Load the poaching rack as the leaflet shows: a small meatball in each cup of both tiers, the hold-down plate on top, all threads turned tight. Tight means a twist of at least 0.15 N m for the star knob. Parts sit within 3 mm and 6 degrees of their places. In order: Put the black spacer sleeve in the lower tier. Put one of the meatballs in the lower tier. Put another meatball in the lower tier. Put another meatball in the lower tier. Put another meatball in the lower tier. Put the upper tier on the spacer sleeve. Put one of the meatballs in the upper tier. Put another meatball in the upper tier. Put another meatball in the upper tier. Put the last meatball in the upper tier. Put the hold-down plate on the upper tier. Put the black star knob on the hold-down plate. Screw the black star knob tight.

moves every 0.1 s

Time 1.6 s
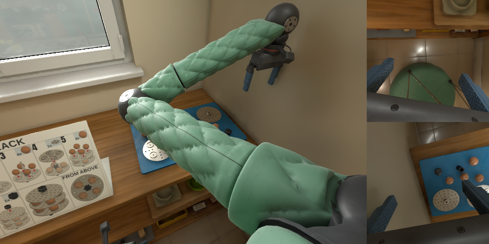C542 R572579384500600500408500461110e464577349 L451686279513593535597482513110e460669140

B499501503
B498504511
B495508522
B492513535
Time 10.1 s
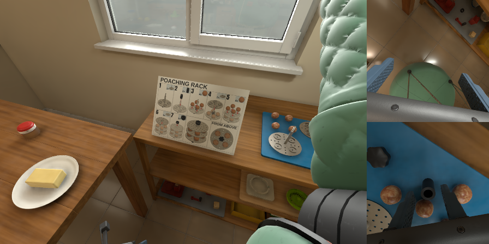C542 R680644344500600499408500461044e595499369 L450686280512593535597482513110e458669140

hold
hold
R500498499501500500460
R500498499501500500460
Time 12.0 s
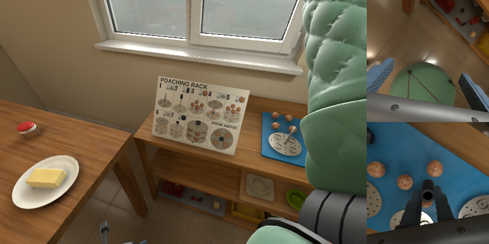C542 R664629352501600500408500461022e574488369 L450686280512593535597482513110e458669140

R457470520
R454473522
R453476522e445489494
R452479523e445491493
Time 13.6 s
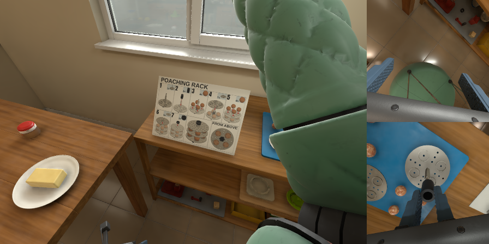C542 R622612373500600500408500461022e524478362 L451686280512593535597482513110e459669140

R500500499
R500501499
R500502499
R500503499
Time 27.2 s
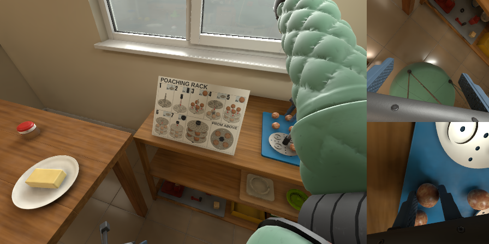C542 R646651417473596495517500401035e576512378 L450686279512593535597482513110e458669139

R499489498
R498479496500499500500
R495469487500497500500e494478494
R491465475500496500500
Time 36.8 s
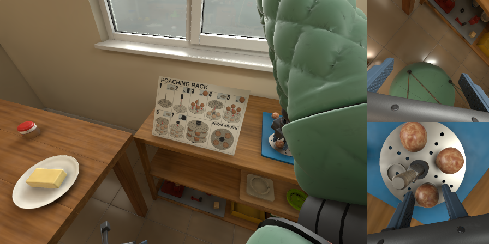C542 R612648369516598507541500409047e544483368 L450687279512593535597482513110e459669140

hold
R499488500
R498478503500499501507
R494470514499496503500e494477485
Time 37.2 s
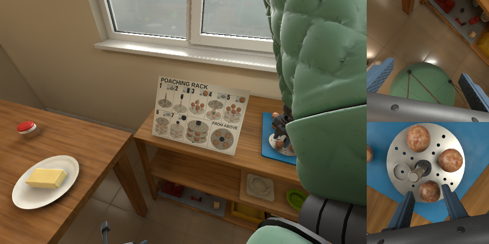C542 R612642370514599507542500409051e545478365 L450687279512593535597482513110e459669139

R490469525498494505500e474489490
R491473537496491506500e466503498
R498479547494488508500
R510490551493486510500
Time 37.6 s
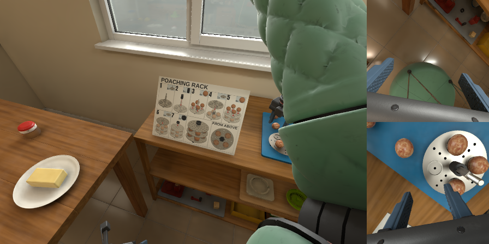C542 R610632388504600502555499416054e535477363 L451687280513593535597482513110e459669140

R521500551493485511500
R529507550492485511500
R530510548492485510500
R528509546492485509500
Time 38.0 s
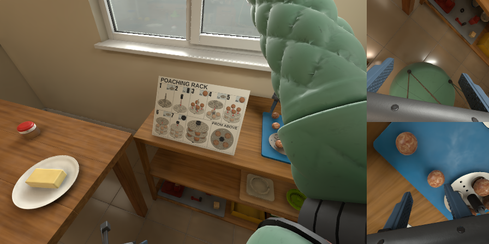C542 R621636409489599488572500431054e544492372 L450686279512593535597482513110e459669139

R525509542492486508500
R520509533493489506500
R513509521496493504500
R507505511
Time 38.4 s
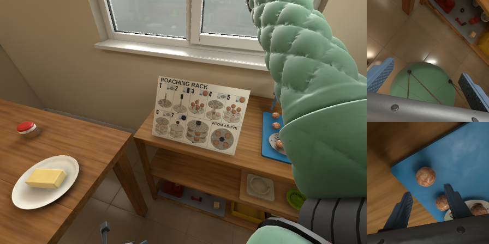C542 R629641421484596477581500442054e555507379 L450686279512593535597482513110e458669139

hold
R499498499501500500500
hold
hold
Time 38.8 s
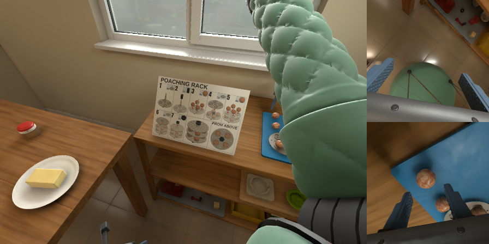C542 R629641422484596478581500442054e556508379 L450686279512593535597482513110e459669139

hold
hold
R499498500
hold
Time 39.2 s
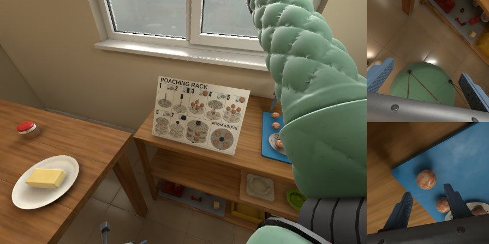C542 R629641422484596478581500442054e556508379 L450686279512593535597482513110e459669139

hold
hold
R501509499
R501519499
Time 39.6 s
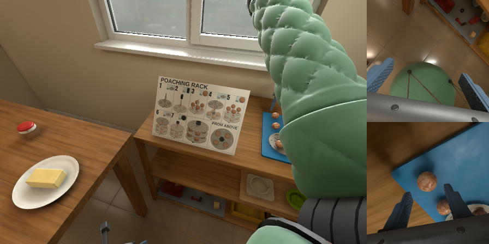C542 R630644422484596478581500442054e557509380 L450686279512593535597482513110e459669139

R501522499
R500519499
R500510499
R499502498
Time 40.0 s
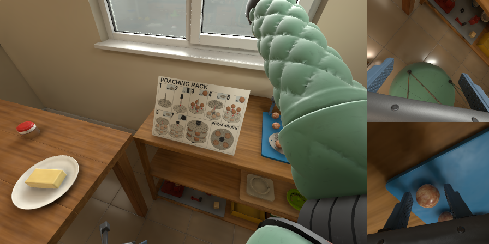C542 R630651422484596477581500442054e558515381 L450686279512593535597482513110e458669139

hold
R499497499500500500478
hold
hold
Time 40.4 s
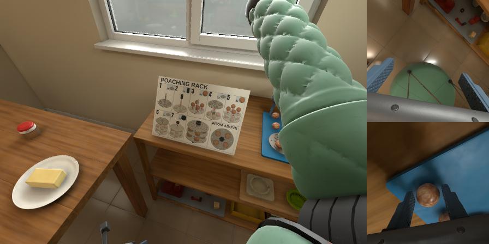C542 R630651422484596477581500442046e558515381 L450686279512593535597482513110e459669139

hold
hold
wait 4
R499498498
R499497498
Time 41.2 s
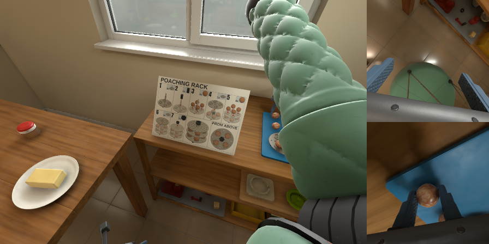C542 R630651422484596477581500442035e558515381 L450686279512593535597482513110e459669139

hold
hold
hold
R499489498
R499479496500498500500
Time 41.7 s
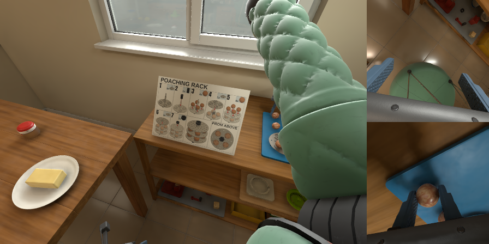C542 R630650422484596477581500442035e558514381 L450686279512593535597482513110e459669139

R496468487500493500500e492477493
R492465474500487500500e488469490
R488469461500480500500e482465487
R485477452500473500500e479467486
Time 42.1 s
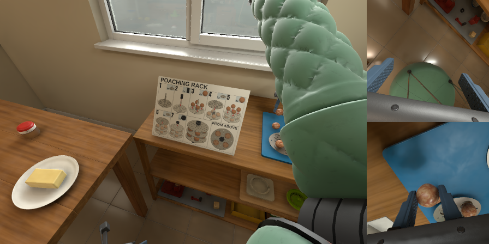C542 R627637413488596476590500457035e552500376 L450686279512593535597482513110e458669139

R483487447499470500500e480470486
R483496446499470499500
R485503450499472500500
R487508456499476500500
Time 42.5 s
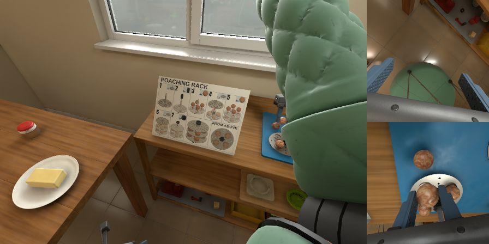C542 R620635392500596473600500498035e546487370 L450686279512593535597482513110e459669140

R491509469500483500500
R494508482500490500500
R497504491500495500500
hold
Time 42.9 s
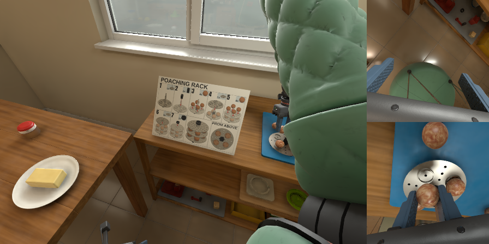C542 R618639383504596473599500516035e546484369 L450686279512593535597482513110e459669140

hold
R499504499
R499511499
R500514499
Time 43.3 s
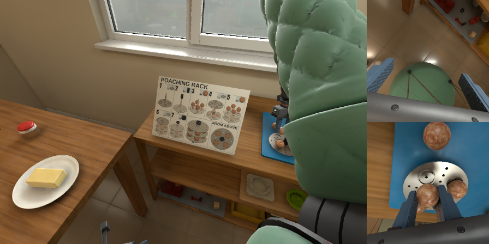C542 R617641383505596473599500516035e547486370 L450686279512593535597482513110e459669140

R500513500
R499511499
R499509499500500500512
R500504499
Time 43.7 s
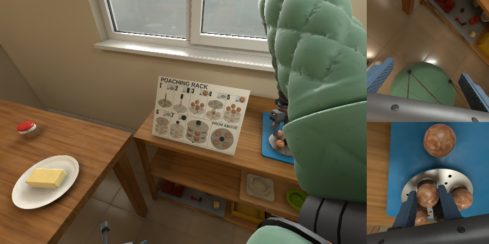C542 R617647383505596473599500516035e549489372 L450686279512593535597482513110e459669139

hold
hold
hold
hold
R500488499500500500497
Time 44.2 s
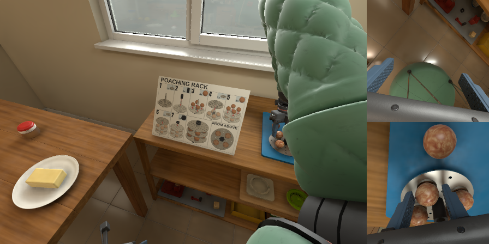C542 R617648383505596473599500516047e549490372 L450686279512593535597482513110e459669139

R502478499
R511467501502500500500
R523464504504501501500
R539471508506501501500
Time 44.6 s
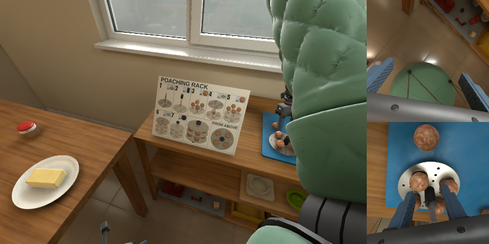C542 R621638383504597474599500516044e551481367 L451686279513593535597482513110e459669139

R551485510507500501500
R557497511508500501500
R557502512508500501500
R556504512508500501500
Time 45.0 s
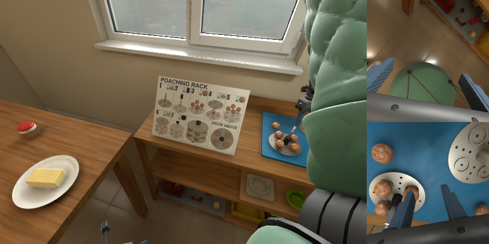C542 R645634389502599486599500515044e572479364 L450686279512593535597482513110e458669140

R555504512509500501500
R551505510509500501500
R546506509508500501500
R533507506505500500500
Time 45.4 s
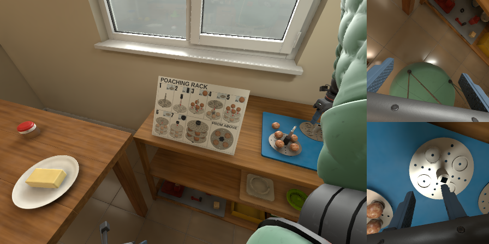C542 R667637394500600497599501515044e596483360 L450686279512593535597482513110e458669140

R520506504503500500500
R507502502
hold
R499498498
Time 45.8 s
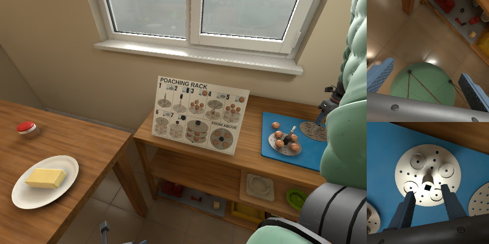C542 R672639395500600499599500515044e601485359 L450686279512593535597482513110e458669140

hold
hold
hold
R500505500
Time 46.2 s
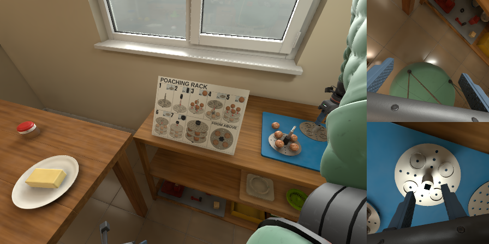C542 R672639395500600499599500515044e601485359 L450686279512593535597482513110e458669140

R500511501501500499500
R500516501
R500517500
R499515500
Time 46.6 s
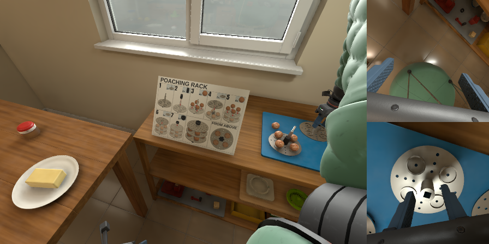C542 R672646396500600500599500515044e604489360 L450686279512593535597482513110e458669140

R500510499
R500504498
R499500498
hold
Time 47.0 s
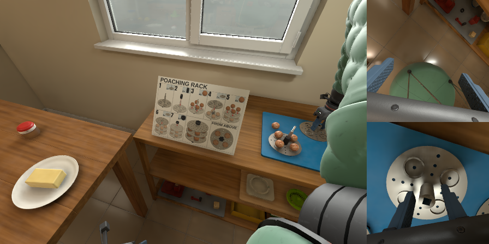C542 R672649396501600500599499515044e605492361 L450686279512593535597482513110e458669139

R499498499500500500460
R499498499500500500460
R499498499500500500460
hold
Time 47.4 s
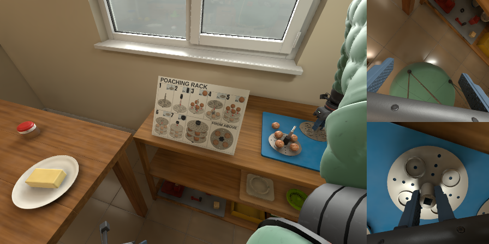C542 R672649396500600500599500515024e605492361 L450686279512593535597482513110e458669140

R500498499
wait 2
R499489499
R497478498
R490464495
R481454490
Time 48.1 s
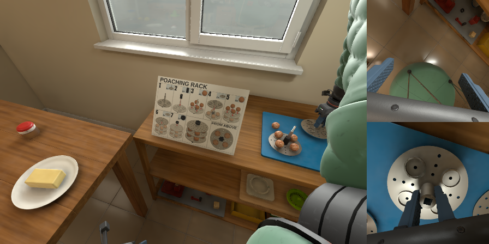C542 R670642395500600500599500515024e601485359 L449686279512593535597482513110e457669139

R472451487500499500500
R468452485
R466453484
R465454483e463467486
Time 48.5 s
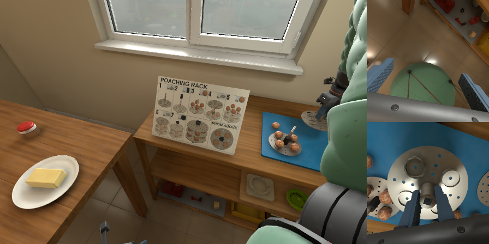C542 R658623390501600500599499516024e588468352 L450686279512593535597482513110e458669140

R462459482500499501500e462469485
R457467480e463472485
R452482478e468479487
R450495477
